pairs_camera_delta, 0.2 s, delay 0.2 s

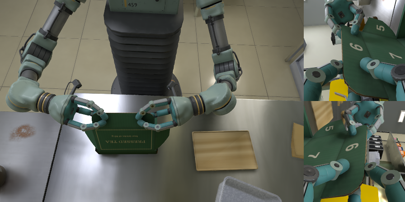R -145 52 603, 96 28 2, 2 2 -100, 8, tips 0 -17 147, 7 8 148, -8 5 147. L -29 55 606, -97 25 -1, -2 -2 100, 9, tips 0 18 147, 9 -8 148, -6 -4 147. Base. Camera 789, 2 -45 -89

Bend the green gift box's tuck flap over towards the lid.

R: position x=-1 y=+26 z=+30 rotation rx=-26.5 ry=+1.3 rz=+6.8 grip=+10 thumb thumb_x=+0 thumb_y=+26 thumb_z=-15 index index_x=-32 index_y=-22 index_z=-29 middle middle_x=+30 middle_y=-18 middle_z=-26 | L: position x=-1 y=+25 z=+30 rotation rx=-26.3 ry=-2.0 rz=-7.8 grip=-1 thumb thumb_x=+0 thumb_y=-22 thumb_z=-11 index index_x=-27 index_y=+19 index_z=-22 middle middle_x=+26 middle_y=+15 middle_z=-20
